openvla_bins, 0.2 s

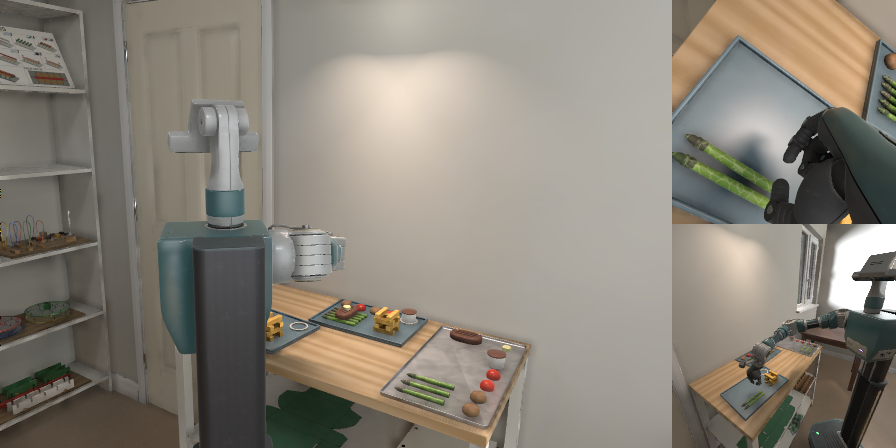R -307 265 1608, -24 97 -2, 58 16 80, 9, tips 18 30 106, 18 63 107, 6 44 70, -10 42 61, -22 40 55. Base. Camera 691, 3 -98 -22

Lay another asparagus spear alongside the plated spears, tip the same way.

169 124 111 130 125 127 23 128 128 128 128 128 128 128 128 129 128 128 128 129 127 129 128 128 128
